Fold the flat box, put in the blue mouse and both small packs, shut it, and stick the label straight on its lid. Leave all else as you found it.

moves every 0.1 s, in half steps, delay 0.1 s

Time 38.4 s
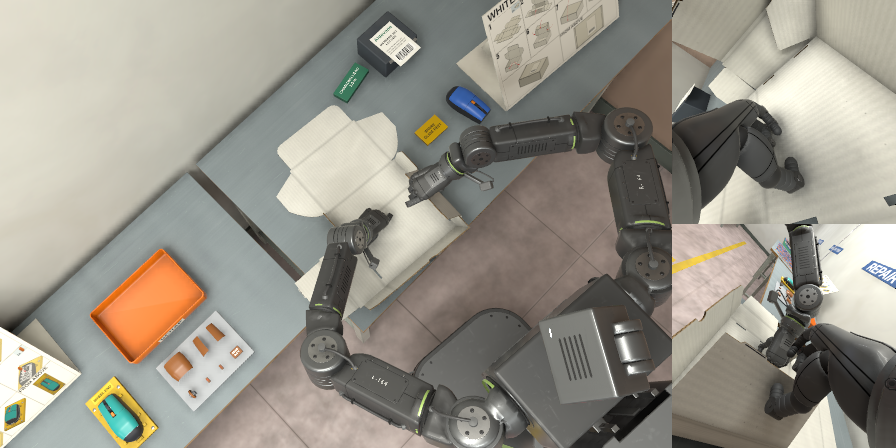C574 R529847361480598499415482450025t513513590i513566591m505537562r492534555l482533550e630804378 L503884351499600500434499425021t514485590i514438590m505463561r492466554l482467549e477812268

R507458505t501500500e503478503
hold
Rt501499501
R500500500t500500501
hold
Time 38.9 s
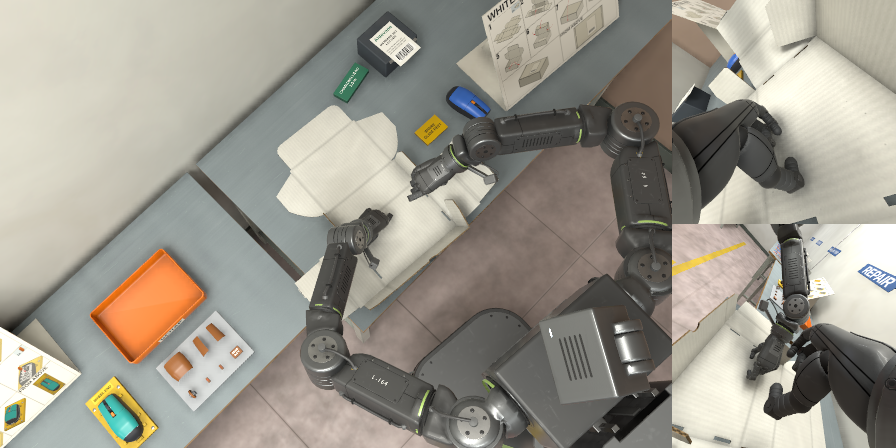C574 R530839362480598499415482450026t514513591i513566591m505537562r492534555l482533550e631800379 L503884351499600500434499425021t514485590i514438590m505463561r492466554l482467549e477812268

Rt499500500
Rt499500501i500501502m500500501
Rt500496506i500506508m500501508r500500502l500499501
Rt501489512i501514513m499511529r499502522l501497511
Rt500481512i504519510m498536540r497522543l499508531
Rt498482506m499548532r497548543l496535539
Rt500488501i503505501m499542514r498549525l493555524
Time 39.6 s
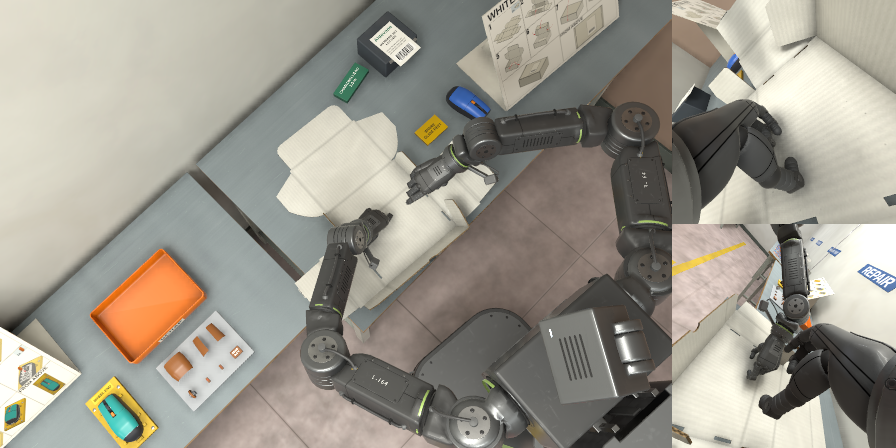C574 R530839362480598499415482450060t514498604i515584605m504557599r490542589l483533573e631800379 L503884351499600500434499425021t514485590i514438590m505463561r492466554l482467549e477812268

Rt500495499m500519503r500536505l495542507
Rt500497499i501502499m500509499r501514499l499521496
Rr501508498l500509495
hold
Ri500499501m500501500 L499502498t499502501i499496502
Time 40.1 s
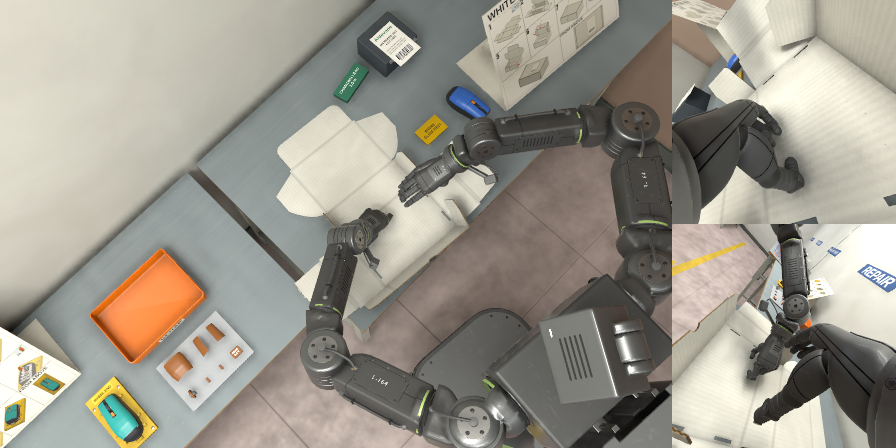C574 R530839362480598499415482450081t513490603i518588604m503589605r490589603l477584588e631800379 L503884351499600500434499425021t514485590i514438590m505463561r492466554l482467549e477812268

L499460498t499505505i499493506m500500501
Ri500499500 L499412498t499511510i499489510r500500501e481448489
Ri500501500 L502372499502498499500t499514510i499487510m500500501e476426486
R497506490500500497500t500509502i500496501m500496500r500496500l500496502 L503370485502496499500t499510506i500491506
R472534471501502489500t500510502i500492500m500490500r500490500l500495503 L503408443502488499500i500495502
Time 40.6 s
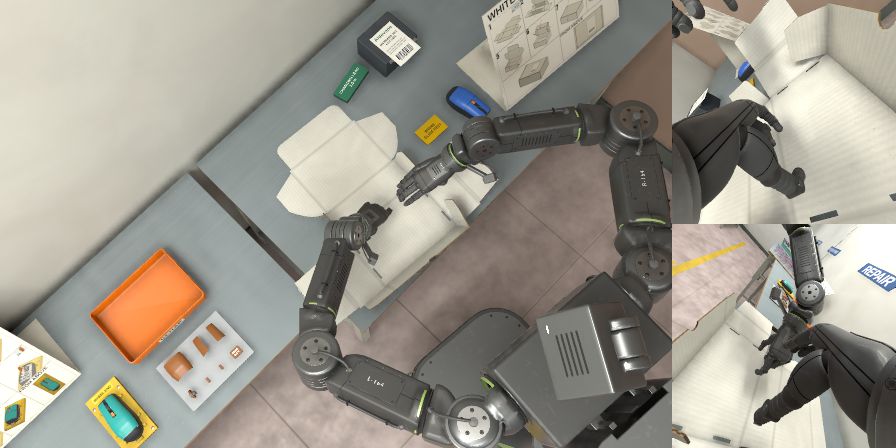C574 R529840362480598499415482450081t513491603i518586605m503589605r490589602l477584588e631799379 L503867351500600500435500424043t513498601i512423601m505463562r492466555l482467549e473802265

R445564454501502482500t500509501i500490500m500488500r500488500l500495502 L501450402503480497500
R427584441501502476500t500505500m500494500r500495500l500496502 L498480373503476497500
R424592438502500478500t500504500i500499499m500495500r500495500l500498501 L498488363505474496500
R435602445502500480500m500499500 L502490362505474496500
R451612458503502485500t500507500i500497500m500497500e415542474 L505490363503472495500e497488356
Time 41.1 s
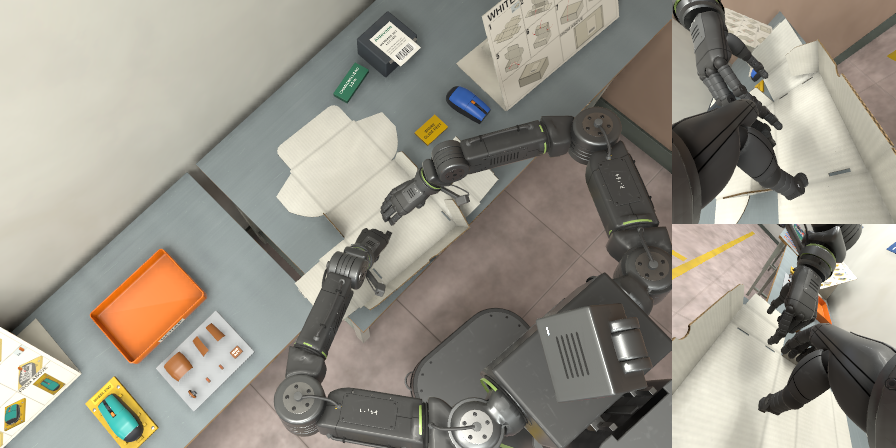C574 R518854353494600499413495450063t513501605i517576605m503578605r490578602l477578591e615803377 L503860330500600503447503415044t513499601i513422602m505463562r492466555l482467549e467796246

R472622474t499500500i500499500m500499500e442552472 L507490361503472495500e510492353
R487618487502500496500t500500499m500499500e464554475 L505492363503474495500
R498594494t500498500m500499500e481548479 L505492363503474497500
R502562499 L504500368505474496500
R503536500 L505524381513472494500
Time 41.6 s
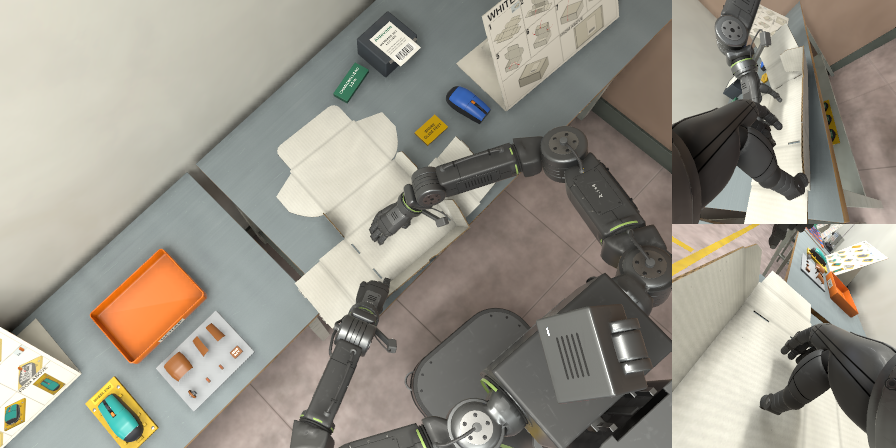C574 R513877348501600500413500450060t512503604i517575605m503576605r490576602l477578591e603813372 L503859301502600508465508407044t513500601i513422602m505463562r492466555l482467549e470794213

R503524500 L499554406522472492500
R503520500 L488584453522476492500
R503522500 L473594501516482495500
Rt501501500 L450572550509482495500
R504522502m500501501 L440538579504478499500
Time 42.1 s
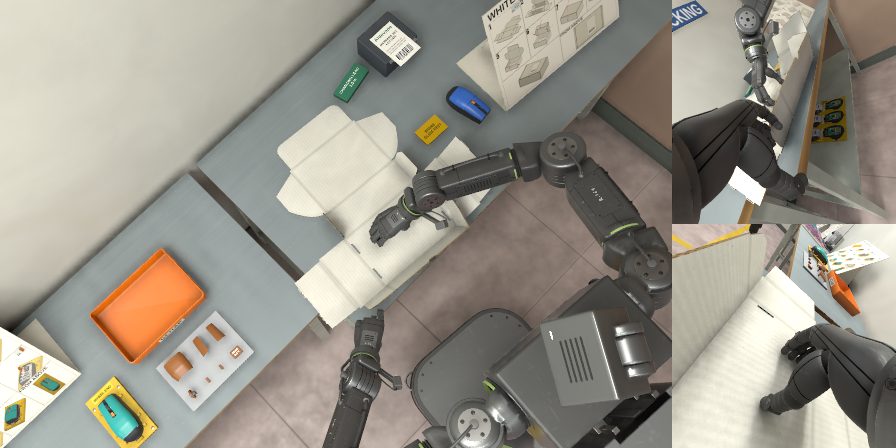C574 R512880348499600500413499451060t512501604i517574605m503574605r490576602l477578591e602816371 L499873291504598522484522404044t513500601i513422602m505463562r492466555l482467549e477797198

Ri500502500m500502501 L448512588500470500500
Rt501503500 L470498588498466501500
Rm500503501 L496492585494462502500e476532576
L519486582488458502500i500499500
Rt501504501 L543480576482456499500
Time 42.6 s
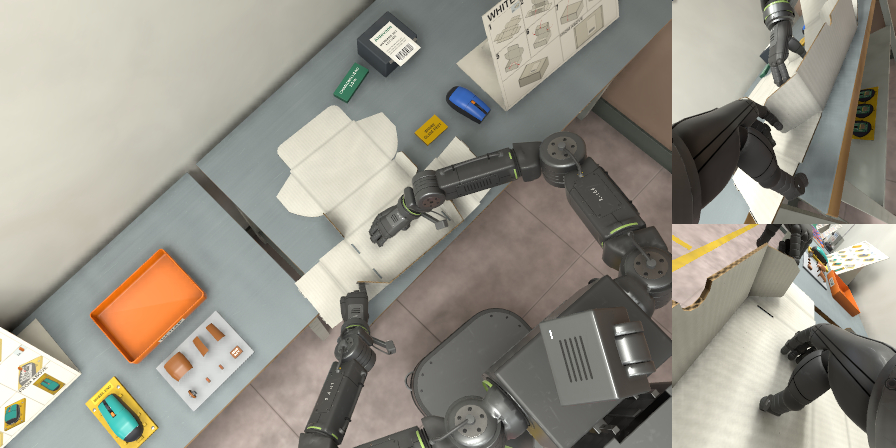C574 R512880348499600500413499450061t512501604i518575605m503575604r490576602l477578591e602816371 L493875306499598520505520402044t513500601i513423602m505463562r492466555l482467549e472803210

Ri500502501m500503502 L558474566479456496500i500498500
Ri500503501 L564470548479460496500
Rt501504501 L563470531479468496500t500498497i500502497
Ri500503500 L558474521479478496500t500497500i500504500
Ri500505499m500503501 L551482516479494496500t500492500i500508500m500500498r500500498l500500499
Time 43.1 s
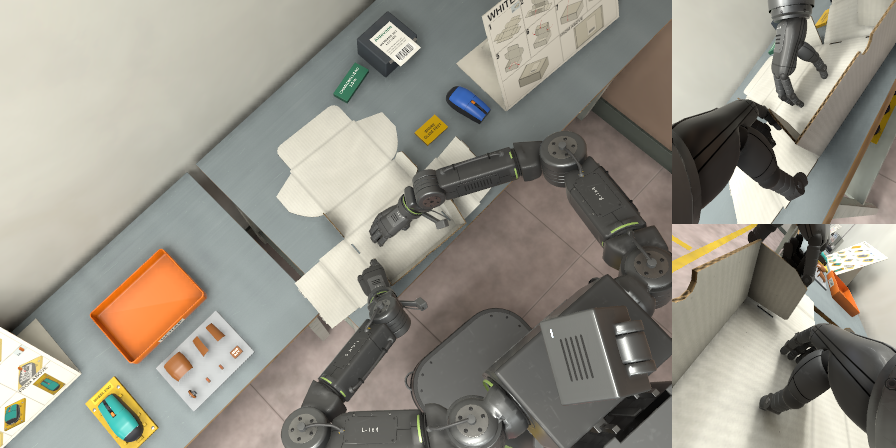C574 R513880348499600500413499450060t513502605i518575606m504575605r490576602l477578591e602816371 L506869318499600504535504406042t513498599i512424600m505463562r492466555l482467549e469810235

Rt500506500i500502499m500500501 L543494519482518497500t501489500i501510500m500500497l500500498e498490555
Rt500510500i500499500m500498500 L536504520486538496500t501494499i501506499r500500497l501500498e497484538
Rt500514500i500494500m500497500 L525508516493546498500t501494499i501505499m500500497l501500498e497482518
Rt500512500i500495500m500498500 L517508512496546498500r500500498l501500498
Rt500511500i500496500 L512506508500544500500m500500497r500500498l500500498
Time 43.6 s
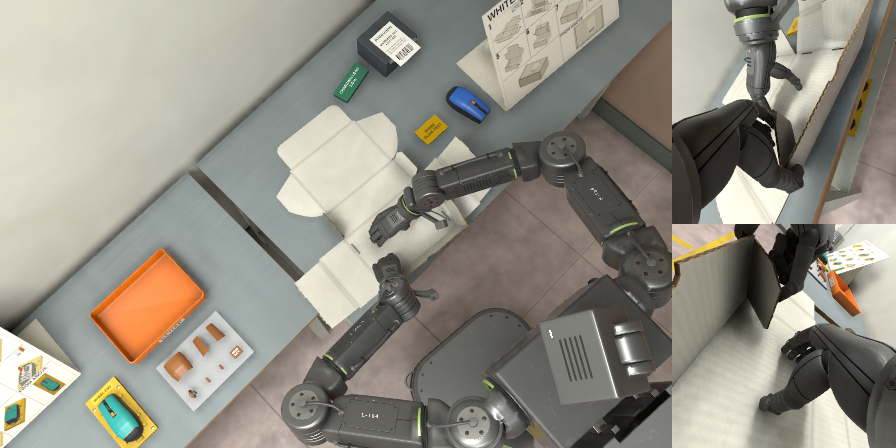C574 R512880348499600500413500451062t513502604i518577605m504575604r490576602l477578591e602816371 L512870320500600495516495401029t513490600i513433600m505463558r492466552l483467547e469808242

R506522501t500509501i500497501m500499501 L511506507500542500500r500500498l500500498
Rt500507501m500500501 L509504505500538500500m500500497r500500498l500500498
Rt500506501i500498501 L508502504500532500500r499500498
Rt500506500 L507502502499530498500m500500498r499500498l500499498
Rt500511500i500495500m500498500 L507500502499526498500m500499498r500499498
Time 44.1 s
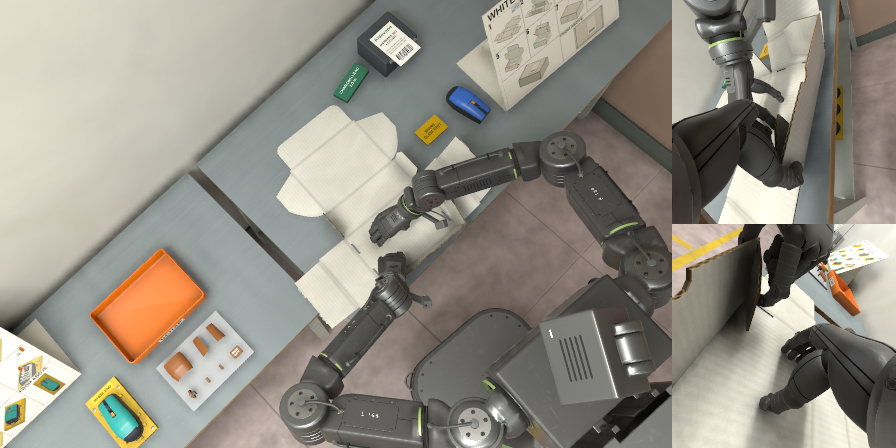C574 R512880348499600500413500451062t513502605i518577606m504575605r490576602l477578591e602816371 L515870321499600495488495401026t514487599i513434600m505463555r492466549l482467544e468805243

Rt500514500i500494500 L504500502500518500500
Rt500513500 Lr500499499l500499499
Rt500511500i500495500 L501500502r500499499
Rt500509501i500496501m500499501
Rt500507501i500497501
Rt500506500
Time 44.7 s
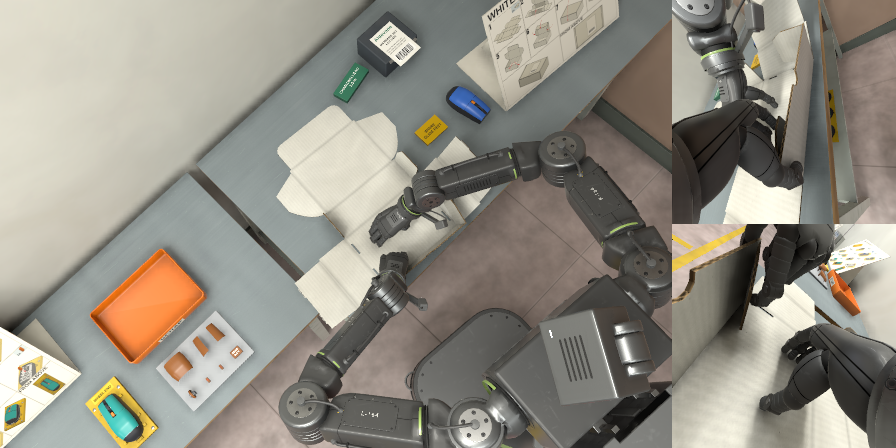C574 R512880348500600500413500451062t513502605i518578606m504575605r490576602l477578591e602816371 L515870322498600495478495402027t514487599i513434600m505462553r492464547l482465542e468804243

Ri500497500
Rt500511500i500495500m500498500
Rt500510500 L500502503
Rt500508501i500497501m500499501
Rt500506501 L500502503
Rt500505501i500498500m500500501
hold
Rt500508500i500496500m500499500
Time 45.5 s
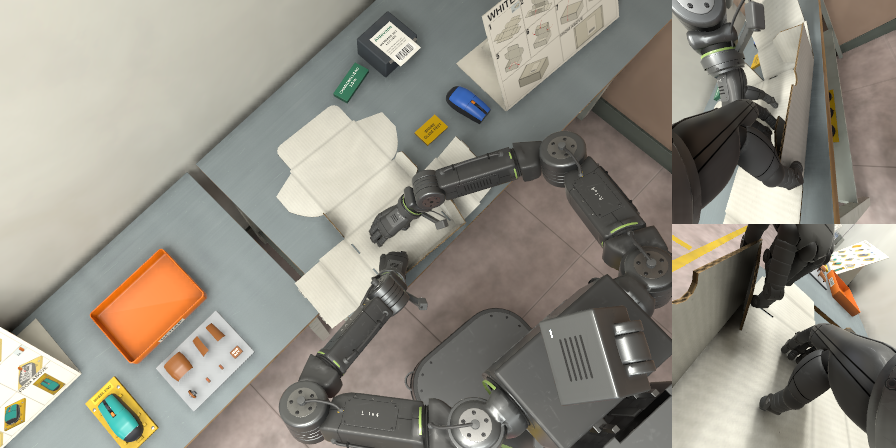C574 R512880348499600500413499451062t512502604i518577605m504575605r490576602l477578591e602816371 L515871322498600495478495402027t514487599i513434600m505462553r492464547l482465542e468804243

Ri500497500 Lt498500500r499499500
Rt500507501 L494498505t501502501i500498501m500500501r499500501l500500501
Rt500506501i500498501m500500501 L488494510t498508504i499492504m500501504r500501503l501502502
Rt500505501 L471466508503510497500t499512505i499486505m500501507r500502507l501502504
Rt500505500i500498500 L456430502510522497500t499512503i500491503m500501508r500502507l500502507
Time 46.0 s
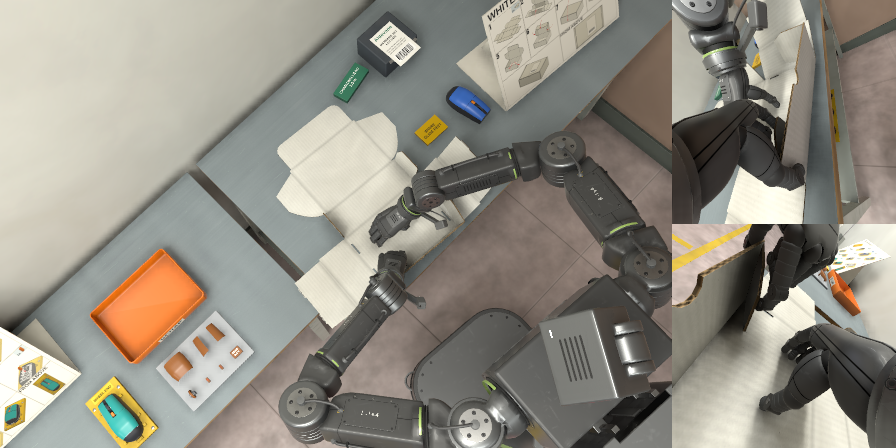C574 R512880348500600500413500451062t513502605i518577605m504575604r490576602l477578591e602815371 L514870323498600495478495403034t514492602i512428603m505463555r491465549l482466544e468804243

Rt500508500i500497500m500499501 L428424496515536496500t499507500i500502492
Rt500511500i500495500m500498500 L400444493520546497500i501510487
Rt500510501 L374474493526552497500t500502500i501508488
Rt500507501i500497501m500499501 L362496491529550497500t500498500i500501499
Rt500506501 L366516480527542502500t500491497i500499503m500500499r500499499l501500499
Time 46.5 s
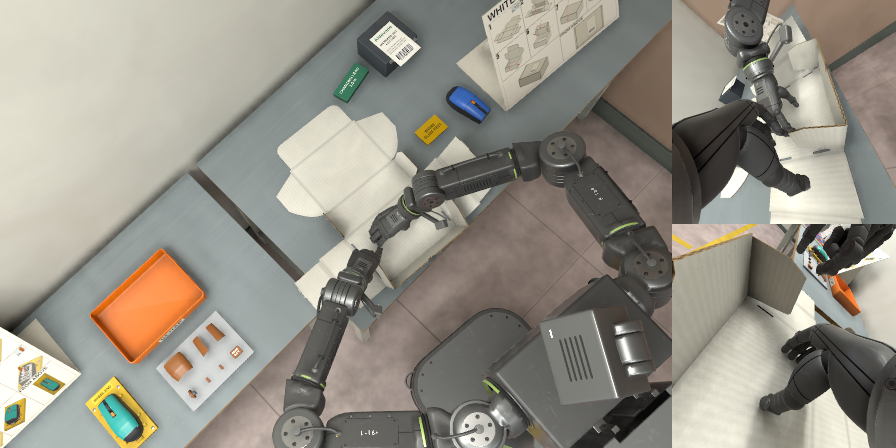C574 R512880348500600500413500451062t512502604i518577605m504575604r490576602l477578591e602816371 L495859322501600508451507413042t513502604i513432593m505464562r491467555l482467550e467794232

Rt500506500i500498500m500500501 L376534466522532502500t500497496i500502498m500500501r500499500l501500500
Rt500509500i500496500m500499500 L390554452518518506500t500496492i500502496r500500501e510534461
Rt500512500i500495500m500498500 L402570442513506507500t500492489m500500501r500500501e510528464
Rt500510501m500499501 L422588445510496510500t500492493
Rt500508501i500497501 L440602454507492512500t500498500i501503499m500500499r500500499l500500499
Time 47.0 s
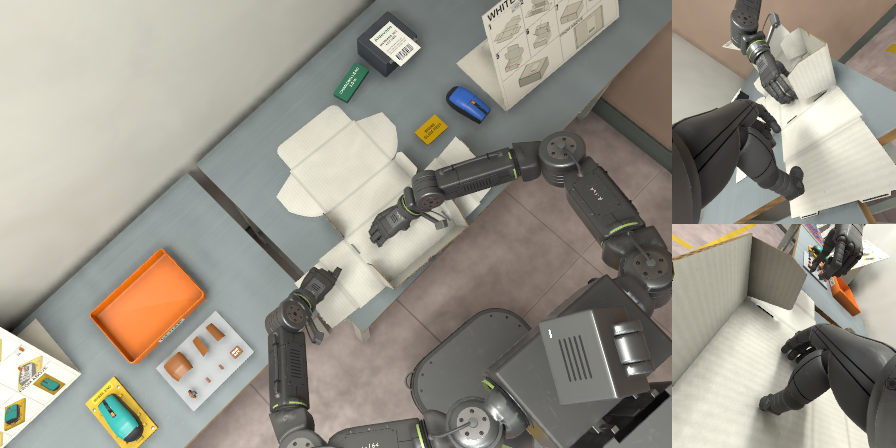C574 R512880348500600500413500451062t512502604i518577605m504575604r490576602l477578591e602816371 L470868313501598522437518425030t513491594i513432592m505464563r491466556l482467550e469801222

Rt500506501m500500501 L463586470506494511500t499503500i500502500r501500500l500499500
Rt500506500i500498500 L482552487t500498498r501500500l500499500
Rt500509500i500496500m500499500 Lt500498498i500502500r499500500l500499500
Rt501513500i500495500m500498500 Lt500501498i500500499r499500500l500501500
Rt500511501m500499501 L501500502t500498499i500500499l500501500
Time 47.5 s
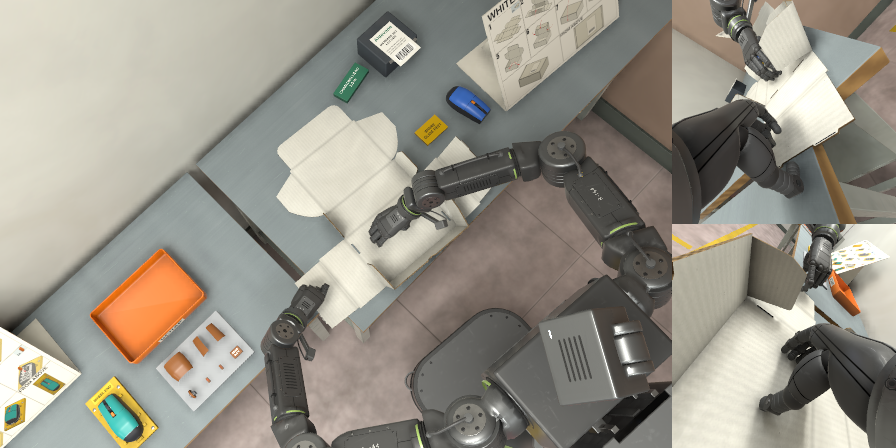C574 R512880348499600500413500451062t512502604i518577605m504574604r490576602l477578591e602816371 L464881308495597525438517423027t513489592i513435591m505464562r492466555l482466550e470808220

Rt500508501i500497501 Lt500499500i500502500
Rt500506501i500498501m500500501 L501502502t500496500i500505500m500500498r500500498l500500498
Rt500506500i500498500 L501504502t501499499i500499500m500500501r501500500l501500500
Rt500509500i500496500m500499500 L503508503i500497500m500500501r500500501
Rt501513500i500494500m500498500 L503510503t500500499l500500501
Rt500511500i500495500 L504512505
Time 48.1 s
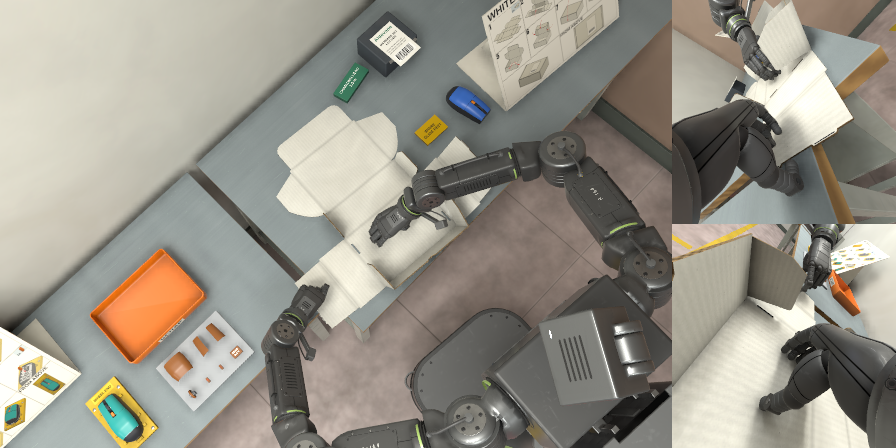C574 R512880348499600500413500451062t513502604i518577605m504575604r490576602l477578591e602816371 L464882308495597525438517423025t513487591i513435591m505464562r492466555l483467550e470808220

Rt500509501i500497501m500499501 L508508507
Rt500507501m500500501 L513504510t501500500
Rt500505500i500498500 L517504515t501500500
Rt500506500i500498500 L517500515
Rt501510500i500496500m500499500 L514492512
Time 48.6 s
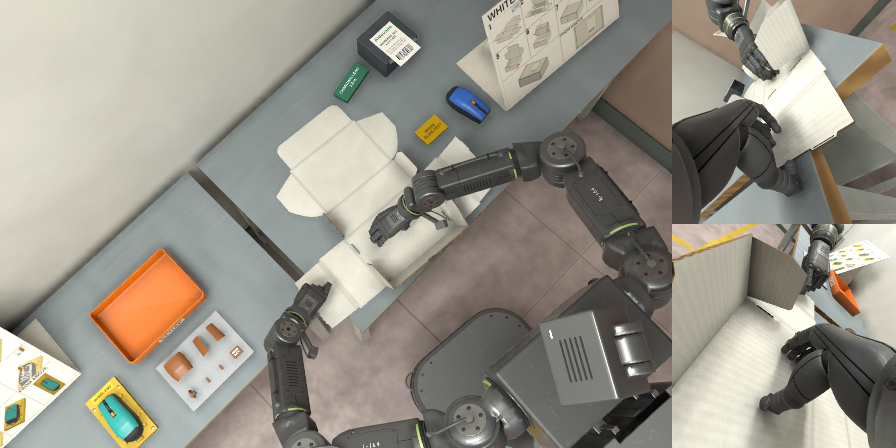C574 R512880348499600500413500451061t512502605i518577605m503575605r490576602l477578591e602816371 L465883310495597525438517423026t513487590i514434591m505464562r491466556l482467550e470808221

Rt500508501i500497501 L512484508502500499500
Rt500507501i500498501m500500501 L509474508505500493500t502498500
Rt500506500i500499500 L511466507510502490500t502497499
L512456508513506484500
Rt500507500i500498500 L517450512513508482500t502495498e501496494
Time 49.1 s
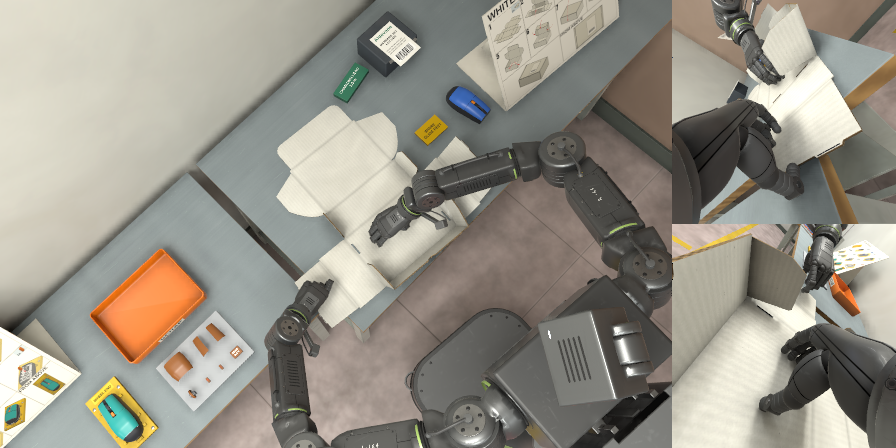C574 R512880348499600500413499451062t512501604i518577605m503574605r490576602l477578591e602816371 L466879311497596527439520424029t513490592i514434591m505464562r491466556l482467550e470808220

Rt500506501 L525444518512510480500e498492501
Rt500505501i500499501m500501501 L532446523509510480500t503494497
L538452528506508482500t503493497
Rt500504500 L533464525504506486500
Rt500505501i500499500 L509486505499502496500
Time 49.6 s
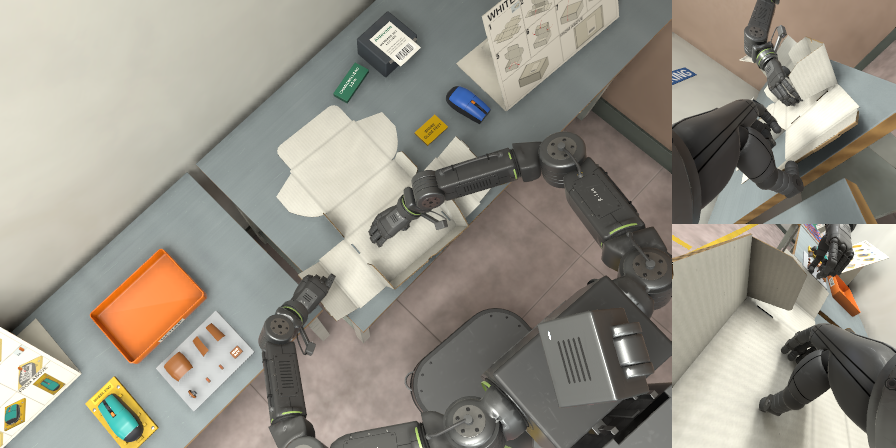C574 R512880348499600500413499451062t512501604i517576606m503574605r490576602l477578591e602816371 L470868313511593534437533429025t513487590i514434591m505464562r491466556l482467550e470806220

Rt501508501i500497500m500500501 L479512483494498505500
Rt500507501i500497500 L459546469490492516500t502501500
L457572468489490522500t500503501
Rt500509500i500496500 L472584478490490523500t499503502
Rt500510500m500499500 L491574495494492518500e502516512
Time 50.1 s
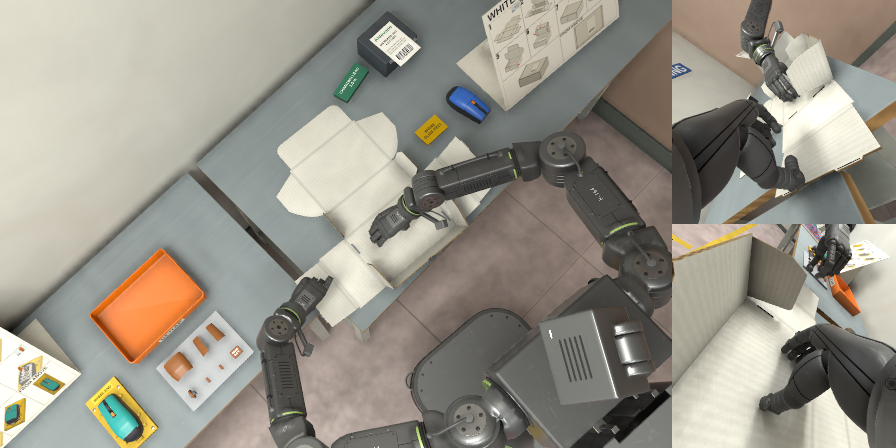C574 R512880348499600500413500451061t512502605i518577605m503574605r490576602l477578591e602816371 L466874310504595530437526426024t516485589i514434591m505464562r491466556l482467550e471807219

L513548510498494510500t498502501e498510517
Rt500508501 L522516518503498500500
Rt500506501i500497501m500500501 L521484517511502491500
Rt500505500i500498500 L517460512517506483500
L517440512523510474500
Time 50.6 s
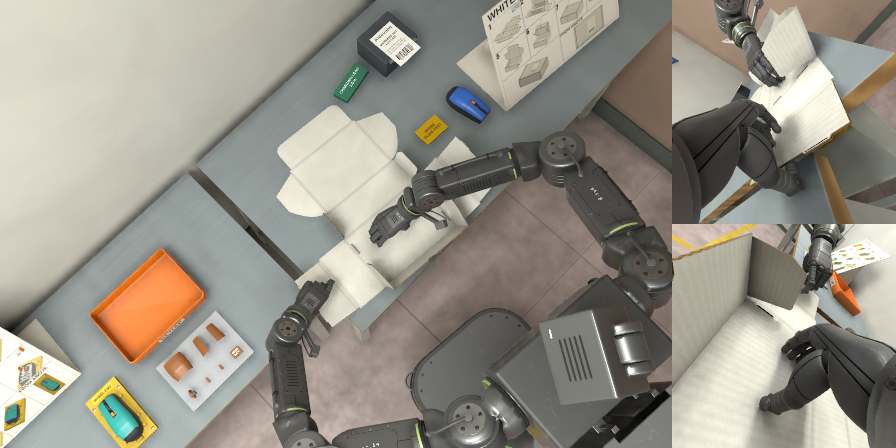C574 R512880348500600500413500451061t512502605i518577605m504575604r490576602l477578591e602815371 L467881311499595530438524425026t513487591i514434591m505464562r491466556l482467550e471809221

Rt500507500i500497500 L521428514526514469500e507520492
Rt500506501i500498501 L526424520525514467500t500499500e509526495
Rt500505501 L533424525521512468500e508530501
L541424531514510473500e507526505
L547424539508508481500e503516510
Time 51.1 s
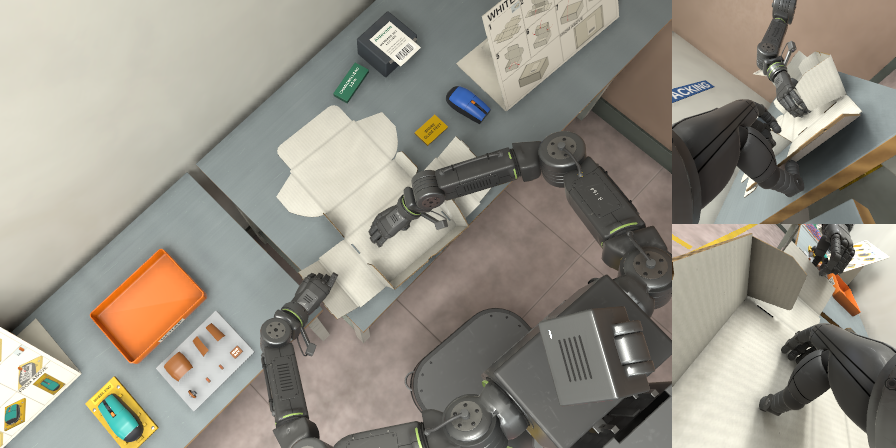C574 R512880348499600500413500451062t512502604i518577605m504574604r490576602l477578591e602816371 L473866315521587545440548436026t513488591i514434591m505464562r491466556l482467550e472812219

Rt500506500i500498500 L556424547501506492500
Rt500508500i500497500 L563428552494502502500
L570438559486498511500
Rt500507501 L573452559478496518500
Rt500505501i500498501 L570472559473496521500
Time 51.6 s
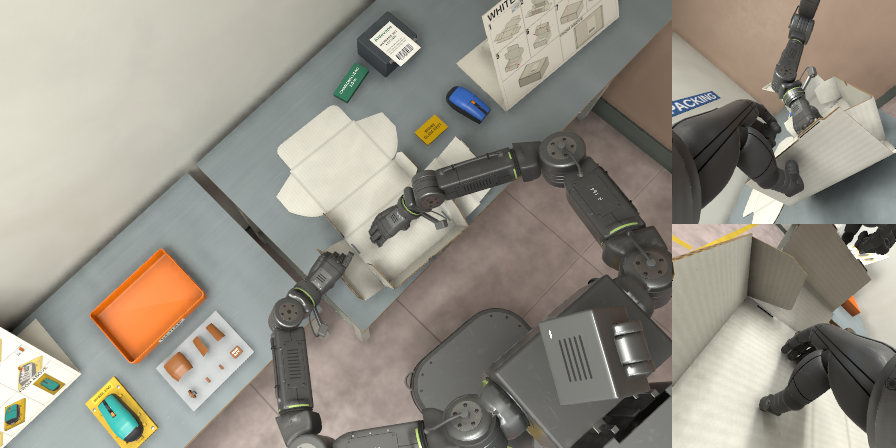C574 R512880348499600500413499451062t512501604i518577605m504574604r490576602l477578591e602816371 L484851325527586544441551438026t513488591i514434591m505464562r491466556l482467550e471812222

L566490557472496525500t500498499
Rt500504500i500499500 L570502559472496525500e488462587
Rt500506500i500498500 L573508562475498523500e492464596
Rt500510500i500496500m500499500 L572514560479498519500
Rt500508501 L560504549486498514500t501500500
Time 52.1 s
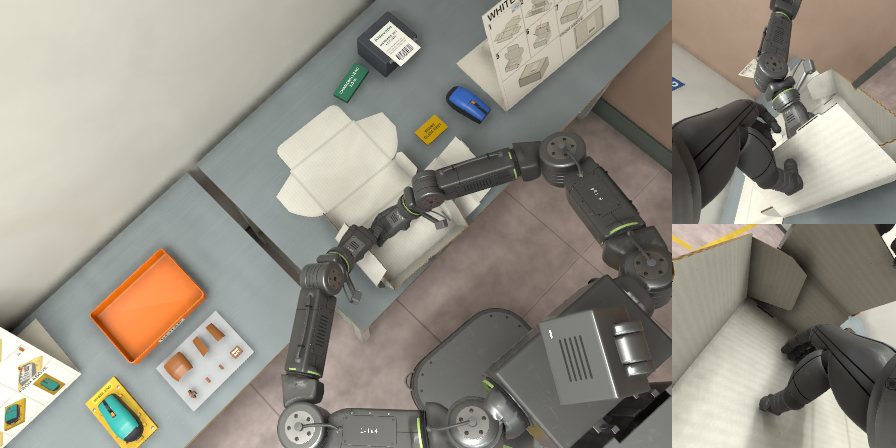C574 R512880348499600500413499451062t512501604i518577605m504574604r490576602l477578591e602816371 L499848337511596526436526428024t513486590i514434591m505464562r491466556l482467550e468804238

Rt500506501i500497501m500500501 L531462526492498509500t501501500
Rt500505501i500498501 L505426503
Rt500504500i500498500 L493432495
Rt500506500i500497500
Rt500510500i500495500m500499500 L497490500499500498500t499500501
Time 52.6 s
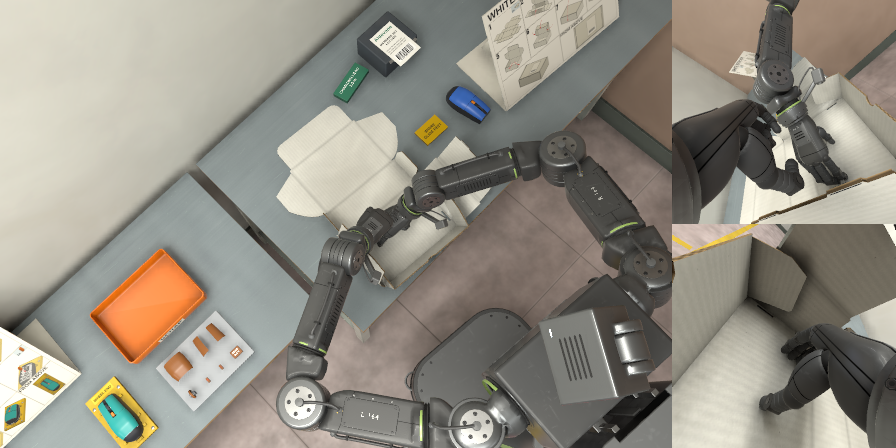C574 R512880348499600500413499451061t513502604i518577606m504575605r490576602l477578591e602816371 L505841342504598519435517426025t514487590i514434591m505464562r491466556l482467550e468798246

Rt500508501i500496501
Rt500506501i500497501m500500501
Rt500505501i500498500
Lt500501501i500499503m500500501
Rt500505500 Lt501505508i500493510m499498513r500501506l501501502
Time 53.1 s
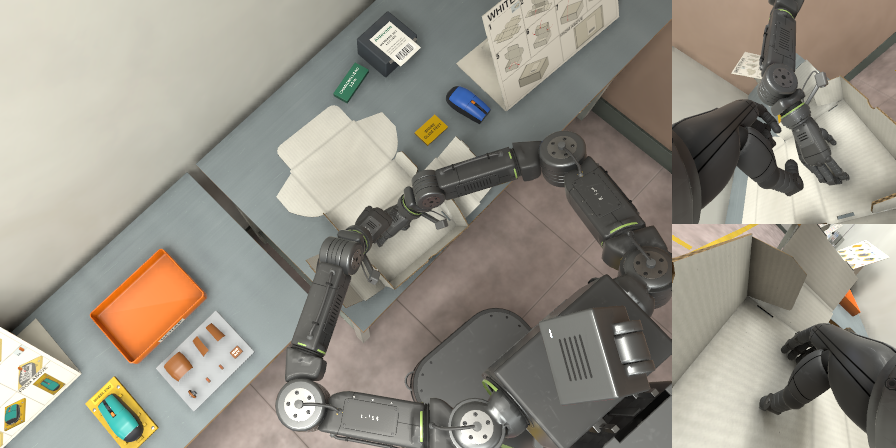C574 R512880348499600500413500451061t513502605i518577605m504575605r490576602l477578591e602816371 L505839342505598519435517426025t513487591i514434591m505464562r491466556l482467550e468798246

Lt502513512i502480512m498483533r500498524l501502514
Lt499519511i503480509m498463540r498474543l499487535
Lt498518505i504485503m499456528r497453540l494458537
Lt500510501i503497501m500467511r496447521l494447521
Lt500504499i502500500r500465503l495458501
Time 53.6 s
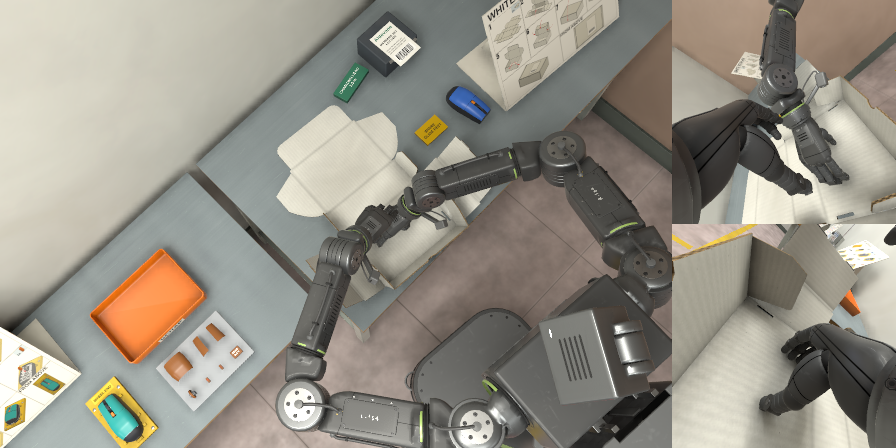C574 R512880348499600500413499451062t513502604i518577605m504575604r490576602l477578591e602816371 L505839342505598519435517426077t513508604i517410604m503426606r489435603l479444591e468798246

Lt500502499m500489499r501486498l499482495
Lr502495499
Rt500504501 Ll501499499
L486506508500504503500t500491501i500508501m500505500r500504500l500516505
L450522524496514508500t500485501i500514501m500512500r500511500l500522505
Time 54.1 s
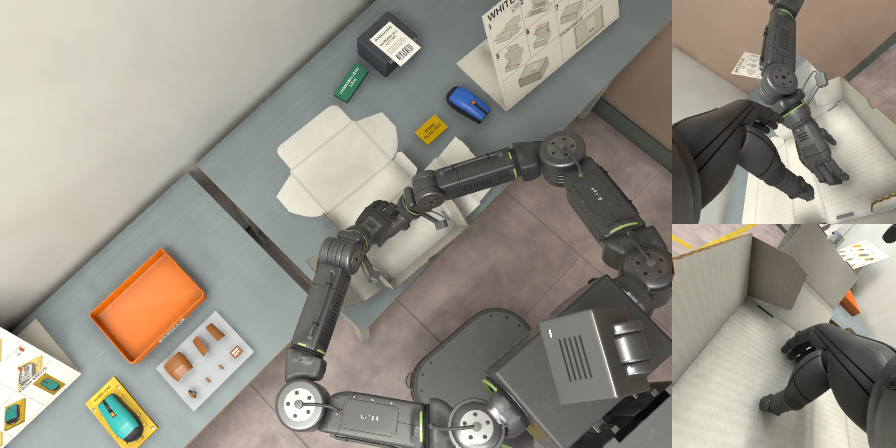C574 R512880348499600500413500451062t513502604i518577605m504575604r490576602l477578591e602816371 L505839342505598519435517426081t513510603i518411604m503411605r490410602l477415587e468798246

Rt500503500i500499500m500501501 L416536542493524513500t500483501i500515501m500512500r500511500l500522504e512516550
Rt500504500 L393546552491528518500t500486500i500513500m500512500r500511500e518516570
L387550555492530519500t500486500i500512500m500512500r500511500l500504500e524512581
L389560553492528519500t500487500i500512500m500512500r500511500l500502500
Rt500503501 L405574545494526518500t500490500i500511500m500512500r500511500
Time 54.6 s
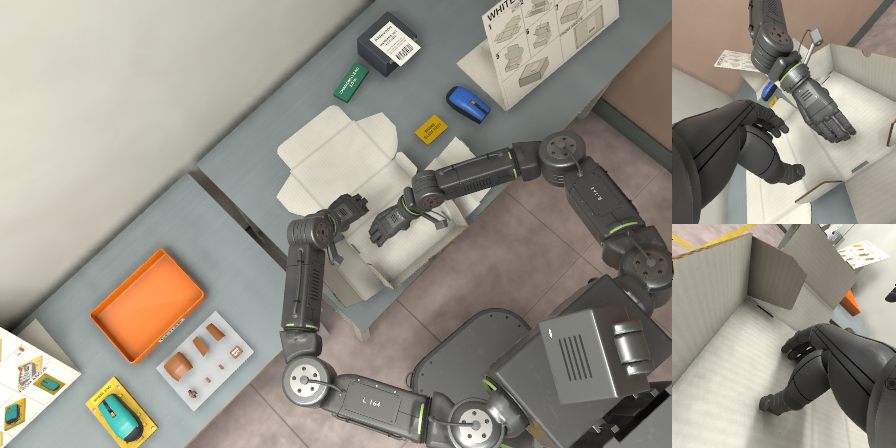C574 R512880348499600500413500451062t513502604i518577605m504575604r490576602l477578591e602816371 L486848350498599514422507438043t513487604i518433605m503430605r490428602l477440592e470800257

L435598531t500497500i500505500m500510500r500512500
L466608515499510508500t500498500i500504500m500505500r500505500
L487594506m500500499r500505500
Rt500504500 L496564501t500491498i500506499m500501499
Rt500505500i500498501m500500501 L498532501t500498500i500501500m500502500
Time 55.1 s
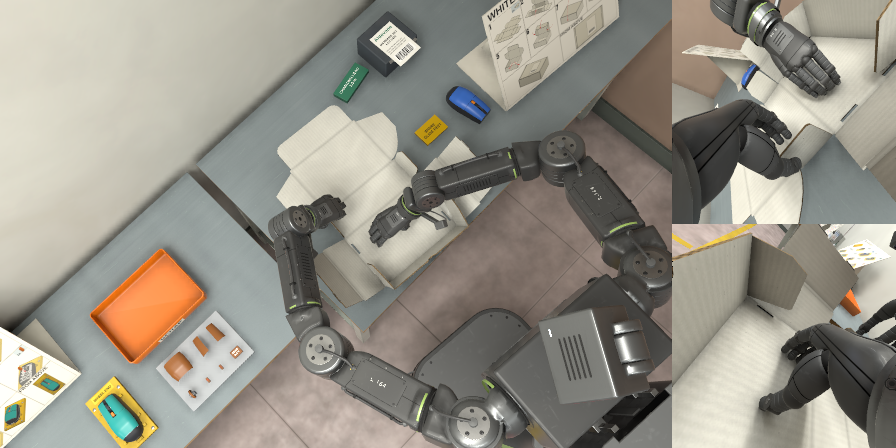C574 R512880348500600500413500451062t513502605i518577605m504574604r490576602l477578591e602815371 L475867355493599512415501447026t513480604i518442605m503440605r490440602l477441592e477809271

Lt500495499i500503499m500502500
L500504500t500503501i500498500m500500501
Rt500504500i500498500 Lt500498501i500503501m500504501r500505500l500504500
Rm500500501 Li500503501r500506500l500505500
Rt500503501i500499500 Lt500496500i500504500m500505500
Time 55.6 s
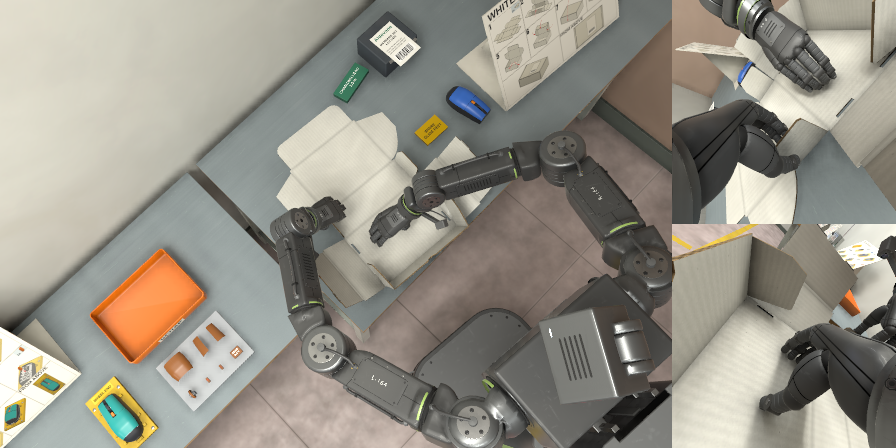C574 R512880348499600500413499451062t513502604i518577605m504575604r490576602l477578591e602816371 L475869355492599512415500447020t513476604i518445606m503443606r490444603l476443592e478811271

Lt500496499i500503499m500502499
Lt500499500i500501500m500502500
Rt500503500 Lt500497499i500502499m500502499
Rt500505500i500498500 Lt500501500i500501500m500501500r500502500l500503500
Rt500507500i500497500 Lt500497500i500505500m500505500r500506500l500506500
Rt500506501 Li500503501l500506500
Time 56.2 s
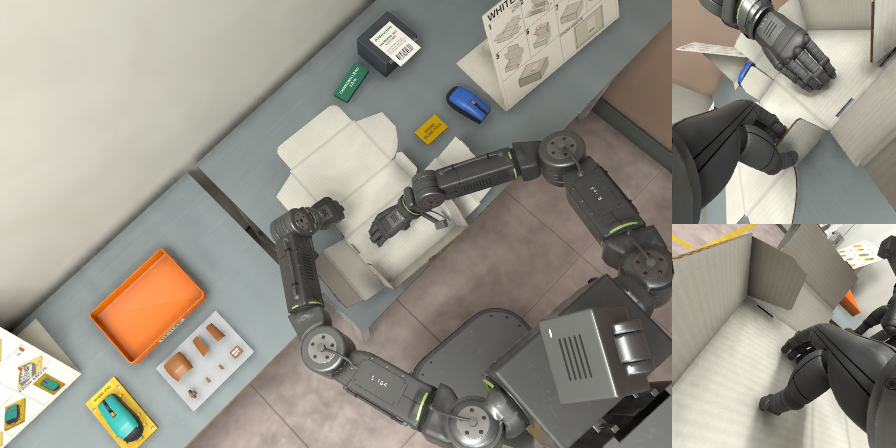C574 R512880348499600500413499451062t513502604i518577605m504575604r490576602l477578591e602816371 L474869355492599512415500447011t513472604i518450605m504448605r490449602l476447592e478811271

Rt500505501i500498501 Li500504500m500505500r500506500l501507499
Rt500504501 Lt500497501i500506500m500505500r500506500l501506499
Rt500503500i500499500 Lt500497501i500506500m500505500
Rt500505500i500498500 Lt500496500m500505500l500502500
Rt500509500i500496500m500499500 Lt500494498i499504498m500501499r500504499l500504500
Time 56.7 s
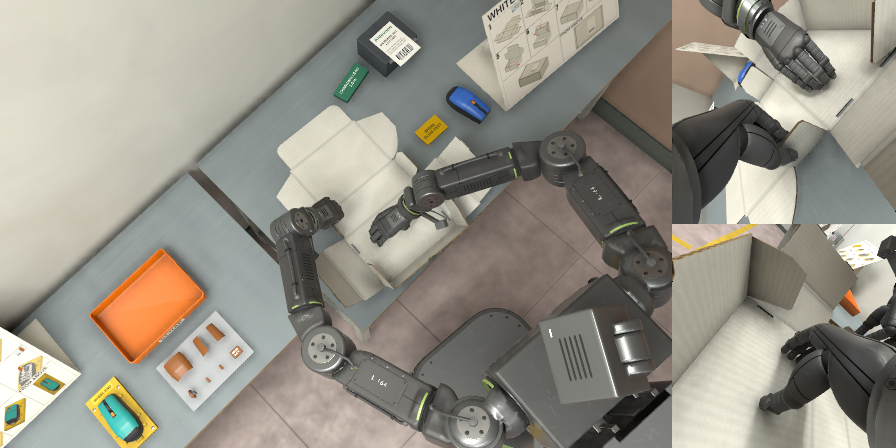C574 R512880348499600500413500451061t513502604i518577605m504575605r490576602l477578591e602816371 L475869355492599512415500447001t513470605i518455606m504456606r490458603l477456591e478811271

Rt500508501 Lt501484493i499509496m500502498
Rt500506501i500498501 Lt503475488i498513494m500504497
Rt500505501m500500501 L502498499t503473486i499514493m500505497
Rt500504500i500498500 L505494496t503473487i499515494m500506498r501503499
Rt500506500i500497500 L511490491i501516493r501504498
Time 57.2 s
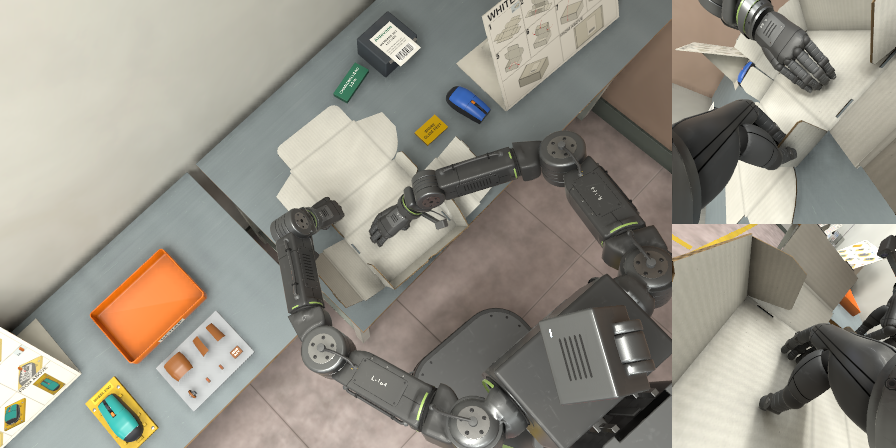C574 R512880348499600500413500451061t513502605i518577606m504575605r490576602l477578591e602815371 L475869355492599512415500447000t513467604i514457606m503458604r489460602l477460591e478811271

Rt500510500i500495500m500498500 L517484483m501506497
Rt500509500i500496500 L525482477e479484468
Rt500507501i500497501m499500501 L532482469i498515493r500502499
Rt500505501i500498501 L540484463
L545490457
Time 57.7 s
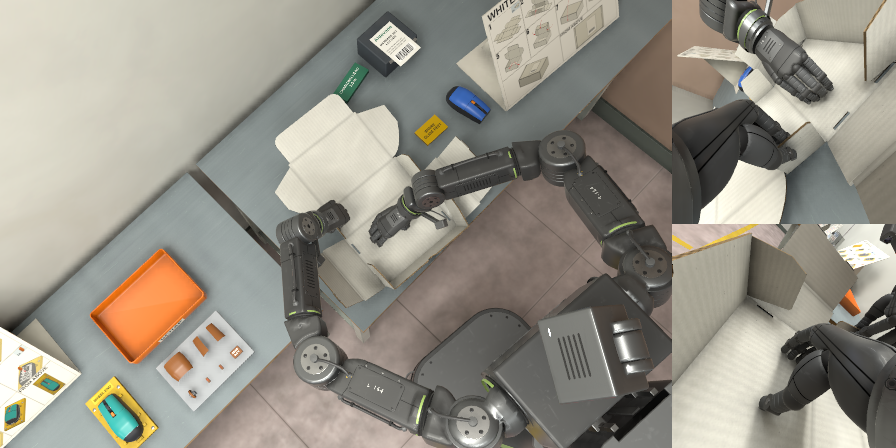C574 R512880348499600500413499450061t513502604i518577605m504575604r490576602l477578591e602816371 L479866351492599513416500447000t512468604i517458606m503459604r489460602l477460591e475809266

L545498454
Rt500508500i500497500m499499500 L544510452
Rt500511500i500495500m500498500 L539518453
L535526457
Rt500510500 L530532463
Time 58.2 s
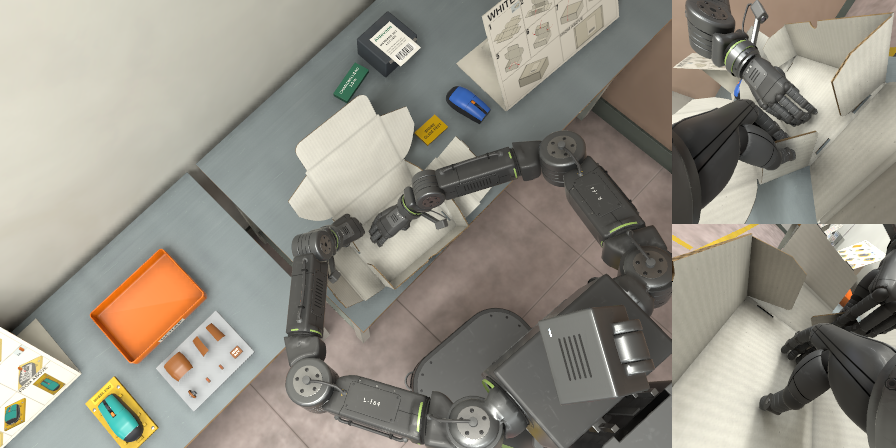C574 R512880348499600500413500450061t513502604i518577605m504575604r490576602l477578591e602816371 L487866342491599513415500447000t511468604i516458605m503458604r489460602l477460591e471808255

Rt500508500i500496500m500499500 L526536469
Rt500506500i500497500 L520534474
Rt500505501i500498501m500500501 L513526484
Rt500504501i500498501
hold
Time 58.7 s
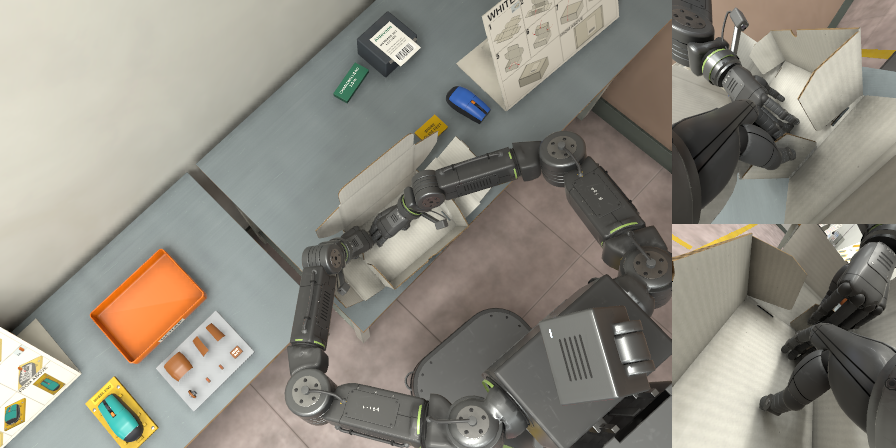C574 R512880348499600500413499451061t513502604i518577605m504575604r490576602l477578591e602816371 L492871337492599513415500447000t511468604i516457606m503458604r489460602l477460591e471810250

Ri500498500
Rt500507500i500497500m500499500
R506520501t500508500i500496500
R506486501t500507500i500497500
R504440502t500503500i500498500m500498501r500498500l500499501 Lt506473487m501504498r501504498
R509400505t500506500i500493500m500492501r500493500l500493501e518446522
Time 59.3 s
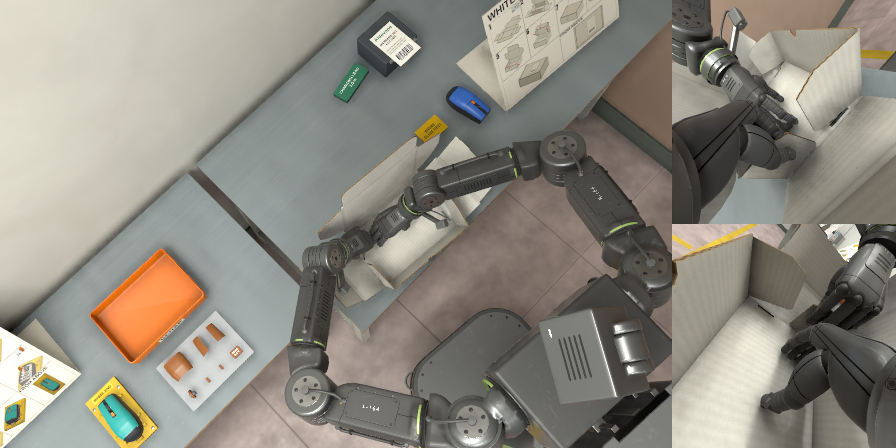C574 R513877349500600500413500451055t513507604i518575605m504574605r490576602l477577591e603814372 L492872337492599512415500447000t512467604i516457606m503458604r489460602l477460591e471810250

R518378509498500501500t500509500i500489500m500488500r500488500l500489501e526434526
R542394520493496501500t500512500i500488500m500488500r500488500l500487500
R566418534483492501500t500511500i500488500m500490500r500488500l500489500 Li500516493m500506498
R589446547476486502500t500503500i500495500m500495500r500495500l500496500
R602466554471484503500t500502500i500495500m500497500r500496500l500497500
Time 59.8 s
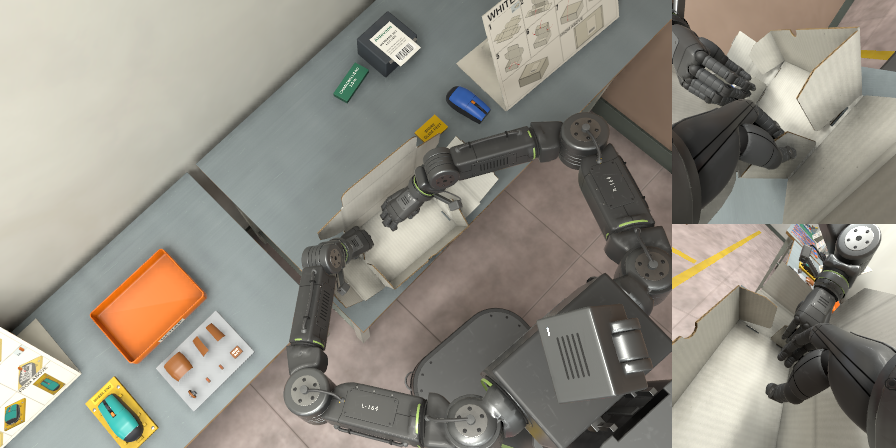C574 R520858353499600495414497449029t513518604i518561605m504560605r490561602l477562592e610805376 L492872337492599513415500447000t513467604i517457606m504458605r489460602l477460591e471810250

R609478556468482502500i500498500m500499500
R611486555468482502500t501508498i500495499m500498499
R601510550471482503500t500502500i500499500m500499500e566520493
R585538542476486502500t500504500i500497500m500498500e547524491
R557574526483490501500t500497501i500501501m500500501e517534489
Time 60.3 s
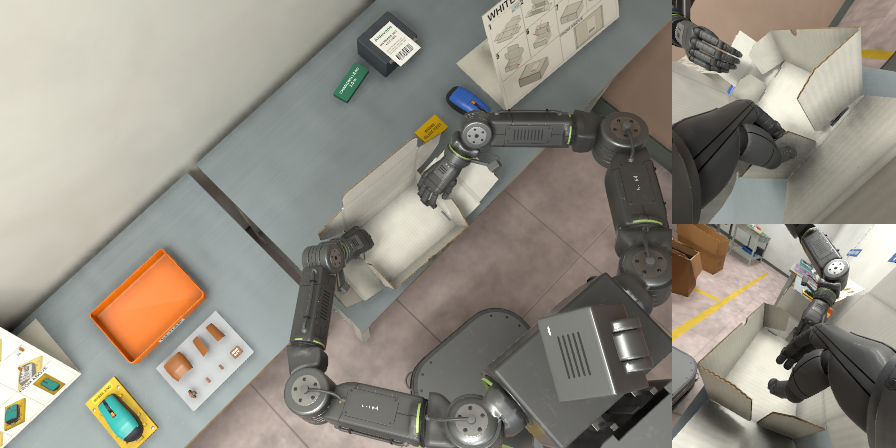C574 R542855363499597474422483440022t513522604i518557605m504557605r490558602l477560592e630809377 L492872337492599512415500447000t513467604i518457606m504458605r489460602l477460591e471810250

R530596512t500499500i500501500
R511586504m500501500
R504558499
R502528499 Lt504475487i498515493m500506496
hold
